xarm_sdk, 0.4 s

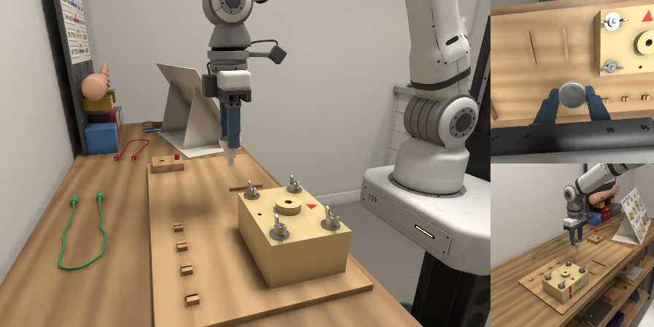R 541 -19 169, 0 0 -100, 3 100 0, 39. Camera 692 520 328, -30 -89 -35, -95 32 0
arm.set_servo_cartesian([540.7, -18.7, 169.1, -179.8, -0.2, 178.4])
arm.set_gripper_position(302)

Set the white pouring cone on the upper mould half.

arm.set_servo_cartesian([506.5, 71.8, 173.0, -180.2, -0.3, 178.4])
arm.set_gripper_position(254)
